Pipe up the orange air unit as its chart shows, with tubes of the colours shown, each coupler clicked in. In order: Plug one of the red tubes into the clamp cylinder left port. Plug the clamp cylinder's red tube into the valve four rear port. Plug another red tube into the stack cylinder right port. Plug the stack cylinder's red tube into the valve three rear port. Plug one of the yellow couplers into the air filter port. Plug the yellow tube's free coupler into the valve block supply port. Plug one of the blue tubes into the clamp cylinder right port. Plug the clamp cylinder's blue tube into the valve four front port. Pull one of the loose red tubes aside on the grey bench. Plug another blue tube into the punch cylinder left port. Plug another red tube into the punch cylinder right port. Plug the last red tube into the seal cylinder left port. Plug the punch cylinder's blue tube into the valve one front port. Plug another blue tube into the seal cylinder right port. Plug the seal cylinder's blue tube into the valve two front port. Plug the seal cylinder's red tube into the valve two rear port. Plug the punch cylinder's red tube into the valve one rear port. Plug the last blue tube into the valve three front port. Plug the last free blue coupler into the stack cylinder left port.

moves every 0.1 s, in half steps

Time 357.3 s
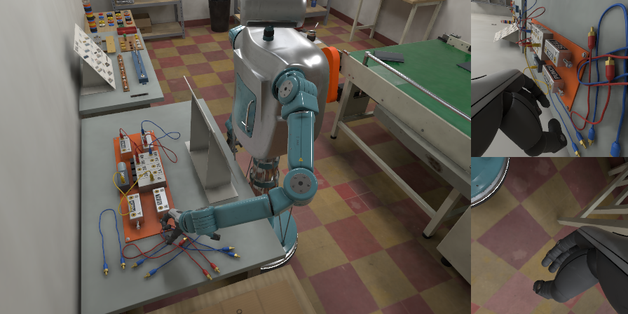C542 R504820625556570544428567486025t515527624i521567625m504567626e511701601 L438721398437574477534500406013t518473606i517433608m506456574e540664398

hold
hold
hold
hold
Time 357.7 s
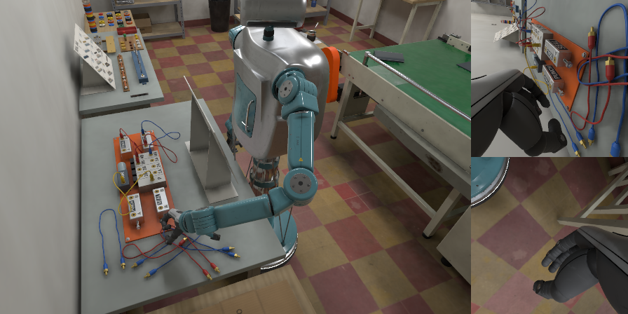C542 R504820625556570544428567486025t515527624i521567625m504567626e511701601 L438721398437574477534500406013t518473606i517433608m506456574e540664398

hold
hold
hold
hold
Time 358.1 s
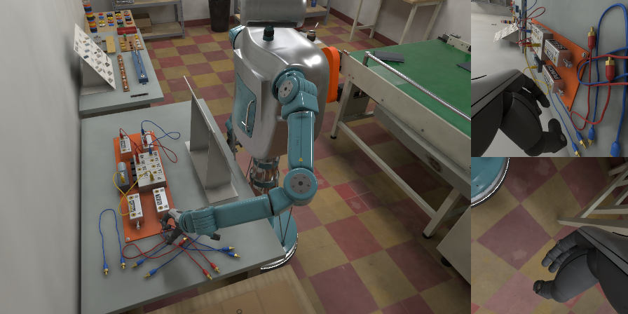C542 R504820625556570544428567486025t515527624i521567625m504567626e511701601 L438721398437574477534500406013t518473606i517433608m506456574e540664398

hold
hold
hold
hold
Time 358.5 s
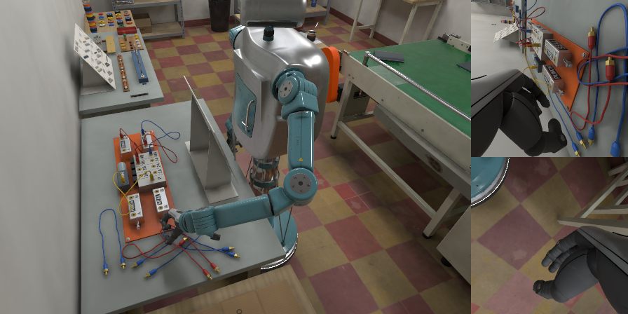C542 R504820625556570544428567486025t515527624i521567625m504567626e511701601 L438721398437574477534500406013t518473606i517433608m506456574e540664398

hold
hold
hold
hold
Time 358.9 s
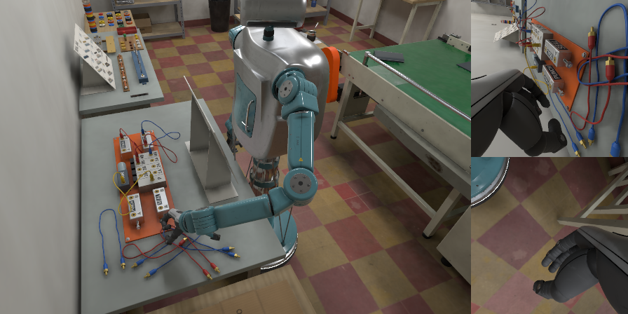C542 R504820625556570544428567486025t515527624i521567625m504567626e511701601 L438721398437574477534500406013t518473606i517433608m506456574e540664398

hold
hold
hold
hold
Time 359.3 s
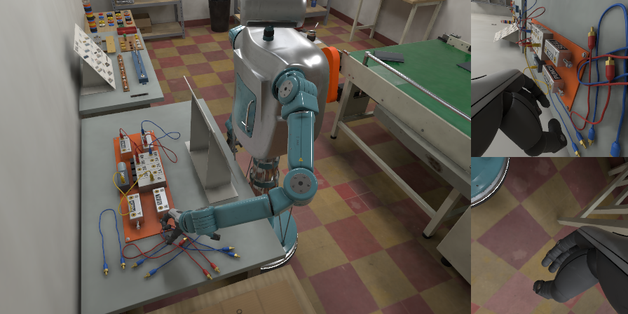C542 R504820625556570544428567486025t515527624i521567625m504567626e511701601 L438721398437574477534500406013t518473606i517433608m506456574e540664398

R500496500 L500496500
R498486500e500486500 L500484500e500484500
R498470500e500470500 L500466500e500464500
R498454500e512456506 L500452500e502452500
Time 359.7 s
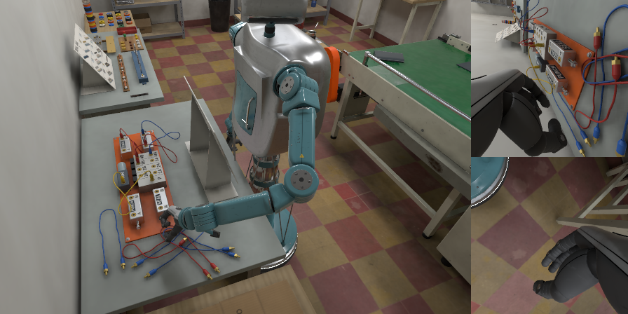C542 R504816625556570544427567486025t515527624i521567625m504567626e512698601 L437716398437574477534500406013t518473606i517433608m506456574e540661398

R502446500e524452511 L500448500e502450500
R500450500e516454508 L502452500e502454502
R500458500e504458502 L500458500e500456502
R500460500e500460500 L500462500e498458502
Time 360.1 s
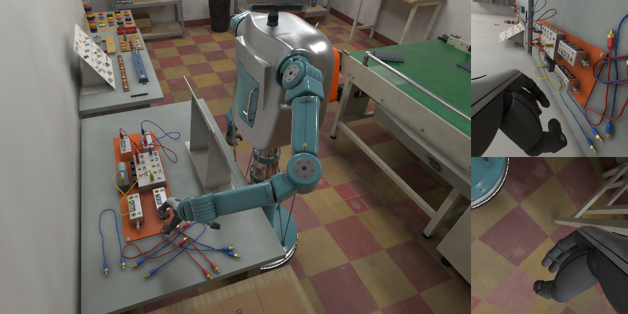C542 R504806625556570544427567486025t515527624i521567625m504567626e515688603 L438707398437574477534500406013t518473606i517433608m506456574e541651398

R500460500e500460500 L498462500e498458502
R502466500e488464492 L500470502e496462504
R502482500e476476487 L500484500e496474506
hold
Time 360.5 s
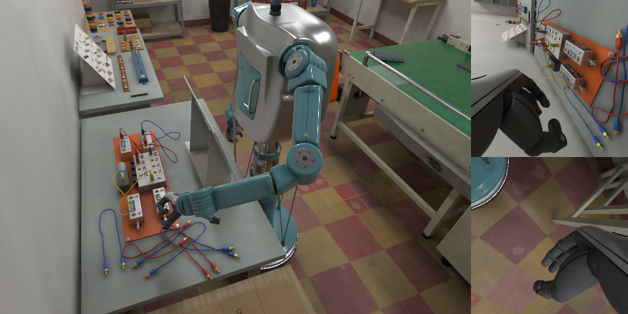C542 R504800625556570544427567486025t515527624i521567625m504567626e513681602 L438701398437574477534500406013t518473606i517433608m506456574e540643399

hold
hold
hold
hold
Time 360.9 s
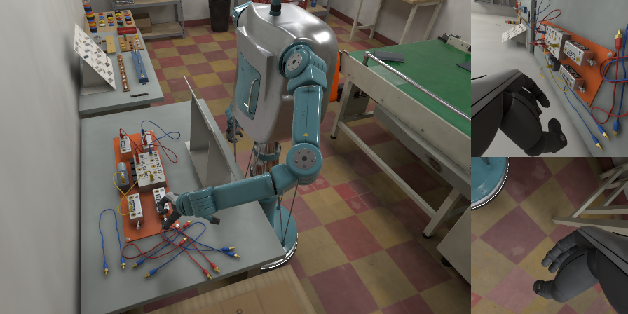C542 R504800625556570544427567486025t515527624i521567625m504567626e512681601 L438702398437574477534500406013t518473606i517433608m506456574e540643399

hold
L500500500
hold
B500500498
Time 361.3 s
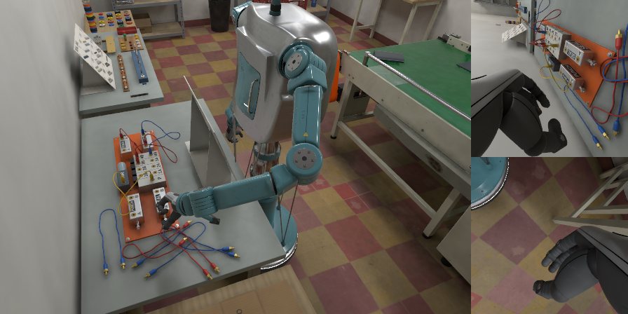C542 R504800625556570544427567486025t515527624i521567625m504567626e512681601 L438702398437574477534500406013t518473606i517433608m506456574e540643399

B500500492
B499501484
B498502475
B498503467
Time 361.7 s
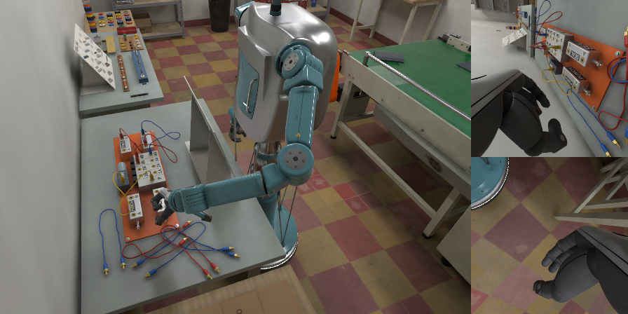C542 R511800626559570540427567490025t515527624i521567625m504567626e516681602 L431702403436574481528500404013t518473606i517433608m506456574e535643399

B498504460
B497504453
B497504446
B497505440
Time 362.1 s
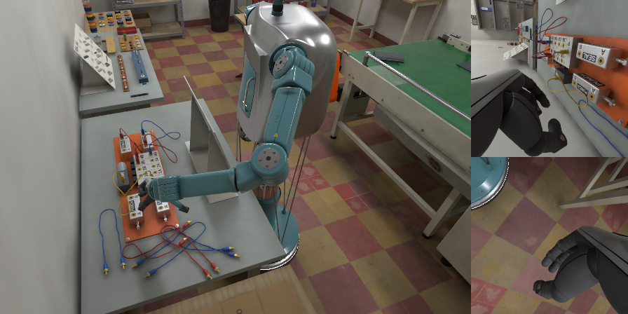C542 R528800627564570531426567501025t515527624i521567625m504567626e529681602 L415702419434574491513500401013t518473606i517433608m506456574e518643398

B496506435
B496506431
B496506427
B496506423
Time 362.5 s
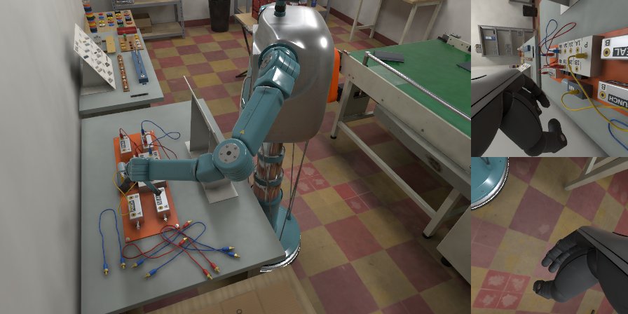C542 R553800624569570516428567517025t515527624i521567625m504567626e548681600 L398702445433574506492500400013t518473606i517433608m506456574e494643403

B496507420
B496507419
R500500500 B496507419
B495507418
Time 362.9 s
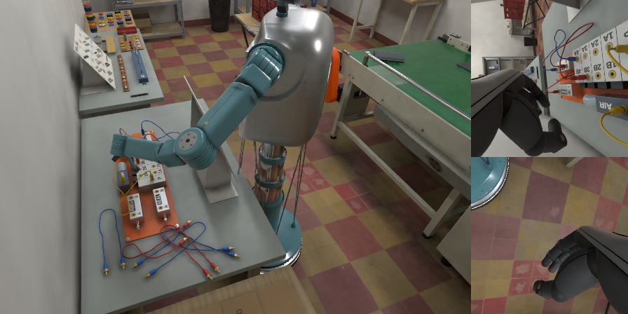C542 R579800614571570499435567534025t515527624i521567625m504567626e568681592 L385702479437574522467500405013t518473606i517433608m506456574e468643414

B495507419
B496507421
B496507424
B496506427
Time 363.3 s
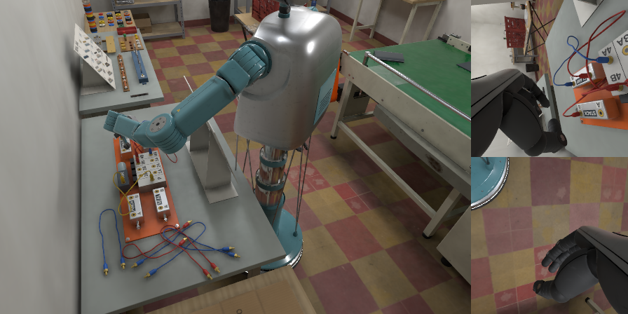C542 R601800598569570482445567549025t515527624i521567625m504567626e586681579 L381702514444574536446500416013t518473606i517433608m506456574e446643431

B496506431
B497505435
B497505441
B497505447
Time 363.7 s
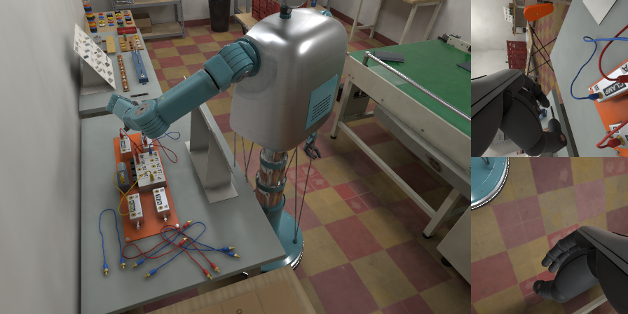C542 R616800582564570469455567559025t515527624i521567625m504567626e598681566 L383702542452574546431500428013t518473606i517433608m506456574e431643448

B497504454
B498503461
B498502469
B499502477
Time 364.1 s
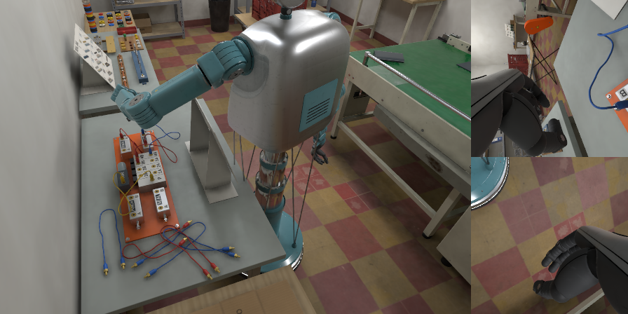C542 R624800572560570462462567563025t515527624i521567625m504567626e604681557 L388702557457574551423500436013t518473606i517433608m506456574e424643461

B499501484
hold
hold
hold
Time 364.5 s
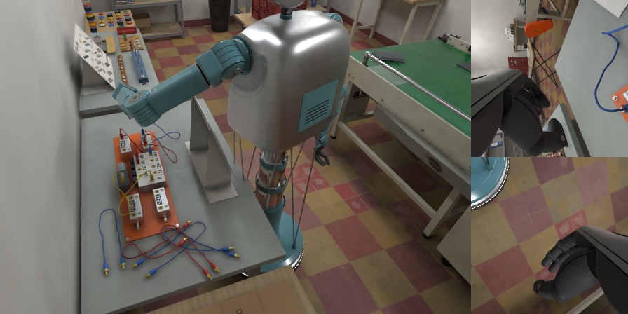C542 R625800570560570461463567564025t515527624i521567625m504567626e605681555 L389702560458574552422500438013t518473606i517433608m506456574e422643464

hold
hold
E500494
E501482
E501476
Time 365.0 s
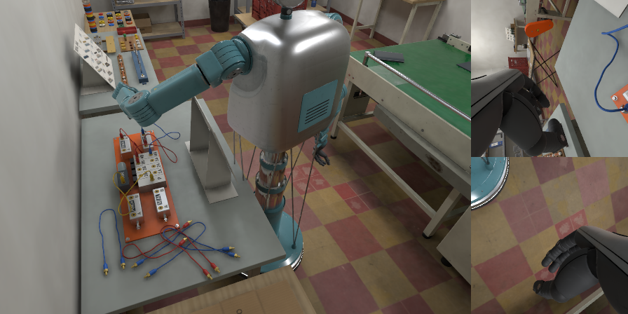C542 R625800570560570461463567564025t515527624i521567625m504567626e605681555 L388702560458574552422500438013t518473606i517433608m506456574e422643463

E501481
hold
hold
hold
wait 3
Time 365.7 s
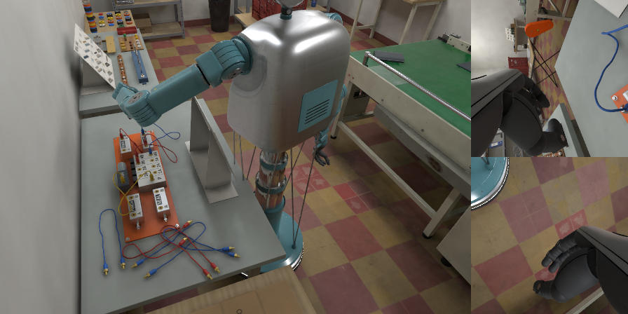C542 R625800570560570461463567564025t515527624i521567625m504567626e605681555 L388702560458574552422500438013t518473606i517433608m506456574e422643463

L504494480497508497500t500497500i500504500
L508490461495518496500t500499500i500502499
L513492437491526495500t500496499i501504498m500500497
L517498424490532493500t500497500i500502500m500501500
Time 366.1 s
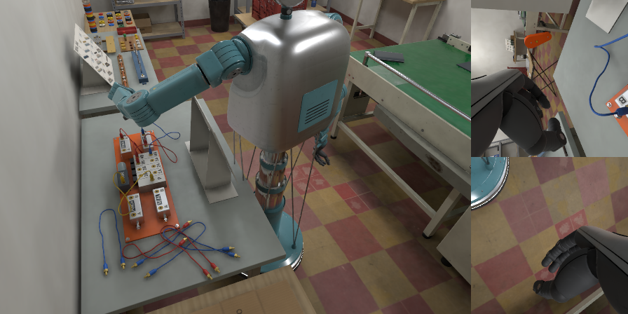C542 R625800570560570461463567564025t515527624i521567625m504567626e605681555 L390700553466577554415500447010t518471606i518436607m507456574e422641460

L519502412488534492500t499500500i500502500
L521506404485536493500t500501501i500501501m500500502
L523508398485536495500t500501500i500501500m500499500
L526510395485534495500t500497499i500503499m500500498
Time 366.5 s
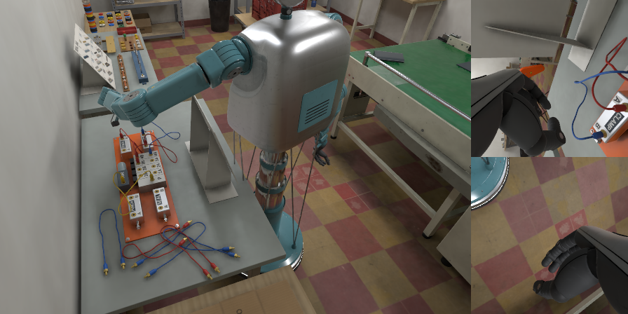C542 R625800570560570461463567564025t515527624i521567625m504567626e605681555 L396701533483583553405499469008t518470606i518437608m507457574e422636453

L529512394487532496500t500499500i500501500m499500500
L529514394487532496500t500499500i500499500m500500501
L529514394486530498500
L528516396486528498500
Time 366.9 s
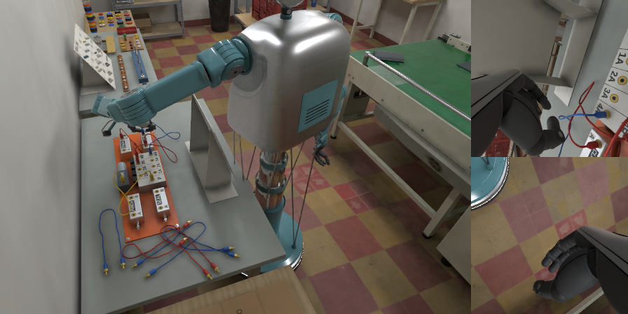C542 R625800570560570461463567564025t515527624i521567625m504567626e605681555 L402704511495588547400500491006t518469606i518437607m506457574e423629445

L528518396488528498500
L530518396487528500500
L530518396487526500500
L532520397487526500500
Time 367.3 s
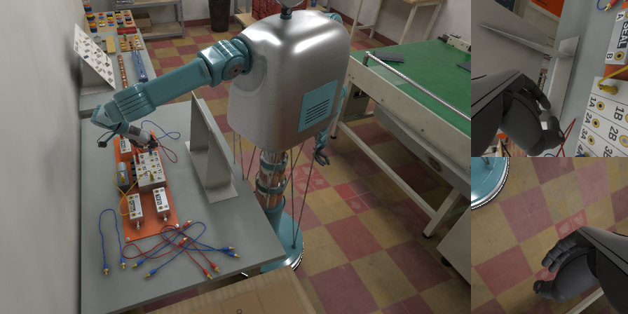C542 R625800570560570461463567564025t515527624i521567625m504567626e605681555 L408708489504592539401500511007t518469606i518437607m507456574e425622439

L531522399489526501500
L531522399489528503500
L531524399489526503500
L531524399489526503500
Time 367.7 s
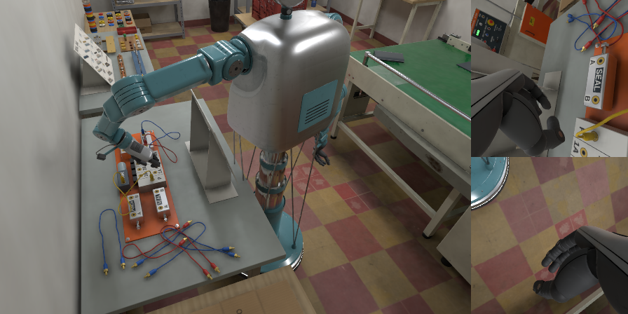C542 R625800570560570461463567564025t515527624i521567625m504567626e605681555 L415713467509595531405500530007t518469606i518437607m507456574e426614435

L531526399489528503500
L533526399488528505500
L535528400487528507500
L535530400487528507500
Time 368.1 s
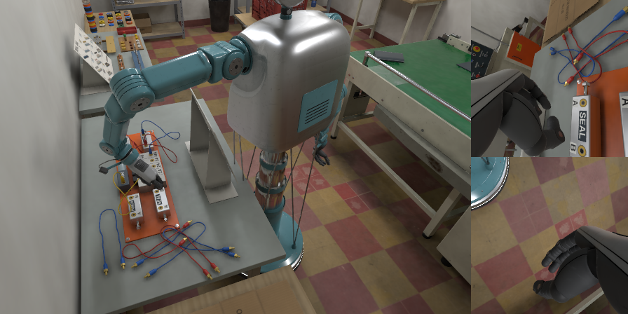C542 R625800570560570461463567564025t515527624i521567625m504567626e605681555 L422719445511597521412500548007t518469606i518437607m507456574e427610434

L533532401489530507500
L533532401489530507500
L534534404489532509500
L533536406489534509500
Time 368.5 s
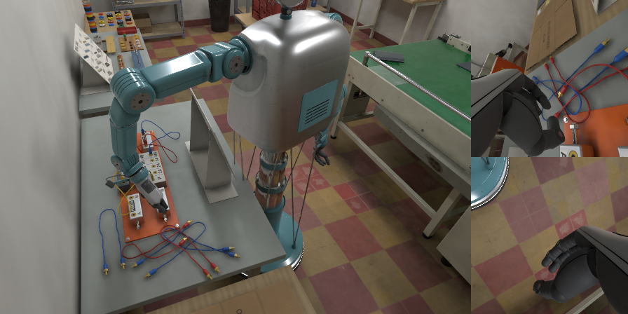C542 R625800570560570461463567564025t515527624i521567625m504567626e605681555 L429726424509599511425500566007t518469606i518437607m507456574e427610433

L532538410488534511500
L531538415488534511500
L527540420490532512500
L523542426493528510500
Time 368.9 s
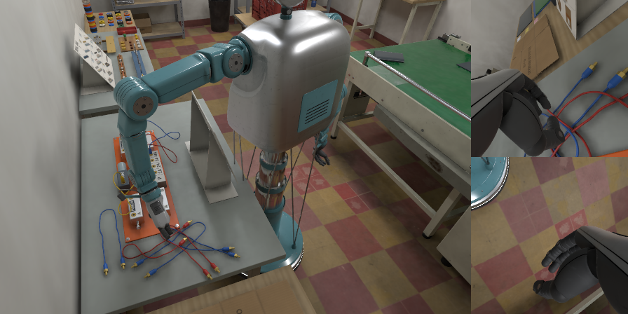C542 R625800570560570461463567564025t515527624i521567625m504567626e605681555 L436734406504600503444500583007t518469606i518437607m507456574e429616432

L515540440495520509500
L505534458496512505500
L500520479
hold
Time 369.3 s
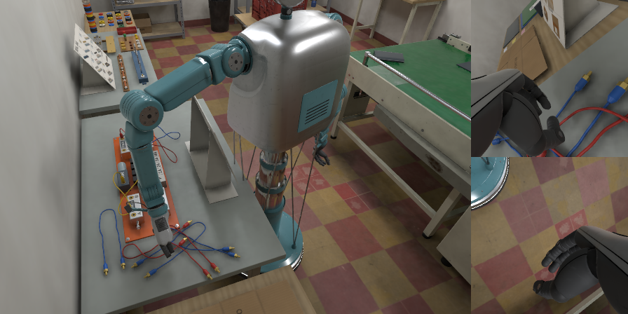C542 R625800570560570461463567564025t515527624i521567625m504567626e605681555 L437741396500600500452500588007t518469606i518437607m507456574e431623430

hold
hold
L497516501
L497532503
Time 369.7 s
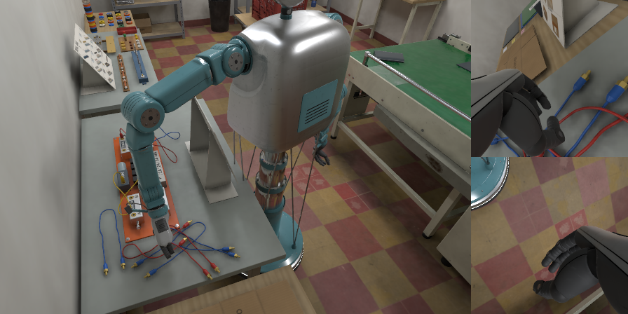C542 R625800570560570461463567564025t515527624i521567625m504567626e605681555 L437743396500600500452500588007t518469606i518437607m507456574e432624430

L499540502
L500534500
L500524500
L499516502
